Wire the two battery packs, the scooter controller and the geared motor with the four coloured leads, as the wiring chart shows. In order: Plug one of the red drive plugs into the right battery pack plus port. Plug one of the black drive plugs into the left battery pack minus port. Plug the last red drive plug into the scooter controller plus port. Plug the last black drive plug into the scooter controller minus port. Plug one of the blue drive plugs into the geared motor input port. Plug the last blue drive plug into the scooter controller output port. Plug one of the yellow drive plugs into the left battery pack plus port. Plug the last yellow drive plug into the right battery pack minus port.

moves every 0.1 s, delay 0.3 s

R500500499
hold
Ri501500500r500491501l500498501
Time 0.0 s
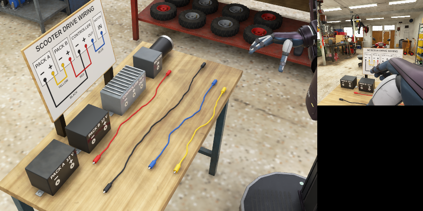C543 R578655466444566450419470551081t513490603i518589604m503590605r489590602l476588586e629620541

Rm501500500r500464495l502480506
Ri502500500m502500500r502446473l505455497
Rr502456456l506448473
Rl504466460
hold
Rl500500488
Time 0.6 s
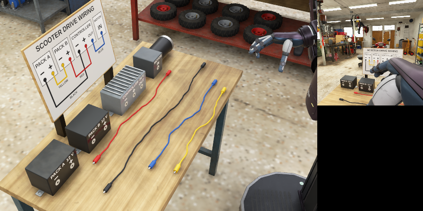C543 R578655466444566450419470551081t513490603i519589604m504590605r489554597l478566591e629620541

Rt500501500i500499500m500499500r500501495l500501496
R500499499t500512501i500485501m500488500r500501496
R500497499
R500497499t500514501i500487500m500488500
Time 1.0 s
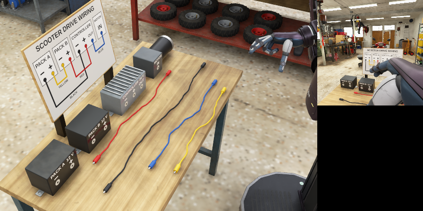C543 R578655466444566450419470551081t513489603i520589604m505590605r491533560l482532553e629620541

Rt500512500i500489500m500488500
Rt500513500i500488500m500488500
Rt500507500i500495500m500488500
Rt500505500i500495500m500495500
